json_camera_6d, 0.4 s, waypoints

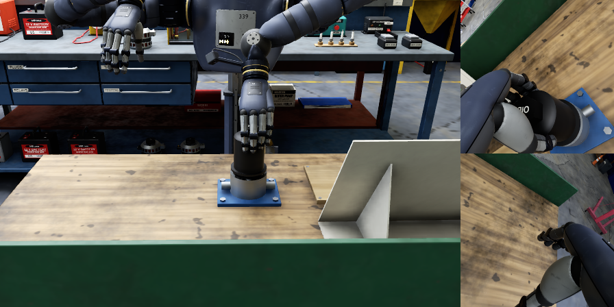R -243 -223 1065, -1 90 43, -21 42 -88, 96, tips 15 -12 123, 21 106 124, 4 106 125, -13 107 122, -28 104 102. L 41 -33 1004, 0 89 45, 3 -45 89, 64, tips 16 -9 125, 21 -87 125, 4 -87 125, -12 -81 122, -28 -84 109. Camera 551, 1 -90 -43
{"right": {"position": [-0.243, -0.223, 1.065], "rotation": [0.978, 0.094, -0.185, -0.207, 0.422, -0.883], "gripper": 0.096, "thumb": [0.015, -0.012, 0.123], "index": [0.021, 0.106, 0.124], "middle": [0.004, 0.106, 0.125], "ring": [-0.013, 0.107, 0.122], "little": [-0.028, 0.104, 0.102]}, "left": {"position": [0.041, -0.033, 1.004], "rotation": [-0.999, -0.013, 0.032, 0.035, -0.447, 0.894], "gripper": 0.064, "thumb": [0.016, -0.009, 0.125], "index": [0.021, -0.087, 0.125], "middle": [0.004, -0.087, 0.125], "ring": [-0.012, -0.081, 0.122], "little": [-0.028, -0.084, 0.109]}}

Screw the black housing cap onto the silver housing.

{"right": {"position": [-0.244, -0.223, 1.064], "rotation": [0.978, 0.095, -0.185, -0.208, 0.422, -0.882], "gripper": 0.096, "thumb": [0.015, -0.012, 0.123], "index": [0.021, 0.106, 0.124], "middle": [0.004, 0.106, 0.125], "ring": [-0.013, 0.107, 0.122], "little": [-0.028, 0.104, 0.102]}, "left": {"position": [0.043, -0.031, 1.006], "rotation": [-0.717, -0.305, 0.627, 0.697, -0.323, 0.640], "gripper": 0.049, "thumb": [0.016, -0.044, 0.118], "index": [0.020, -0.068, 0.124], "middle": [0.005, -0.075, 0.123], "ring": [-0.011, -0.078, 0.122], "little": [-0.028, -0.084, 0.109]}}
